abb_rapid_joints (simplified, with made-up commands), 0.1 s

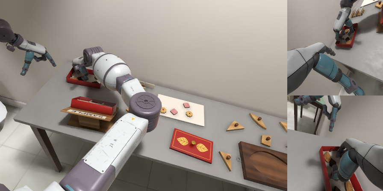R joints 123 4 -94 75 93 -46 -7, 763 320 27, 1 3 -100, 24 97 3, 19, tips 24 31 133, 26 85 135, 9 54 92. L joints 49 93 -16 113 89 -53 4, 638 502 81, -6 2 -100, -94 33 6, 106, tips 69 40 133, 33 -130 154, 8 -44 91. Torso joints 288. Base. Camera 192 -356 802, 64 27 -72, 52 -84 14
T_ROB_R: MoveAbsJ [122.6,3.8,-94.2,74.5,92.6,-46.3,-7.0], v10, fine, tool0;
T_ROB_R: g_MoveTo 18.6;
T_ROB_R: Set_thumb [24.0,30.8,133.4];
T_ROB_R: Set_index [25.7,85.3,135.5];
T_ROB_R: Set_middle [8.8,54.4,92.4];
T_ROB_L: MoveAbsJ [49.2,93.3,-16.4,113.3,89.4,-52.5,4.2], v10, fine, tool0;
T_ROB_L: g_MoveTo 106.1;
T_ROB_L: Set_thumb [69.2,39.5,132.7];
T_ROB_L: Set_index [33.4,-129.5,153.6];
T_ROB_L: Set_middle [7.9,-44.4,90.5];
Set_torso [288.2];
Set_base [0.0,0.0,0.0];

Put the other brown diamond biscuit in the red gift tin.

T_ROB_R: MoveAbsJ [125.1,5.7,-93.5,76.8,94.7,-47.9,-7.2], v300, fine, tool0;
T_ROB_R: g_MoveTo 19.1;
T_ROB_R: Set_thumb [24.1,30.6,133.4];
T_ROB_R: Set_index [25.7,84.7,135.4];
T_ROB_R: Set_middle [8.8,54.5,92.9];
T_ROB_L: MoveAbsJ [49.2,93.1,-16.2,113.3,89.2,-52.9,4.3], v10, fine, tool0;
T_ROB_L: g_MoveTo 106.0;
T_ROB_L: Set_index [33.0,-129.6,153.6];
T_ROB_L: Set_middle [7.9,-44.4,90.4];
Set_base [0.0,-0.2,0.0];
